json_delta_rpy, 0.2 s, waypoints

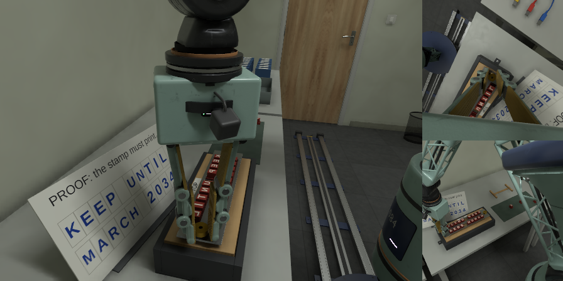R 587 313 110, 0 -1 -100, 92 39 0, 24. Base. Camera 512 624 413, 18 -88 -43, -98 -21 3

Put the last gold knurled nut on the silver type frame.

{"arm": {"position": {"x": 4.2, "y": 1.0, "z": 0.0}, "rotation": {"roll": 0.8, "pitch": 0.1, "yaw": -20.0}, "grip": 0.11}}
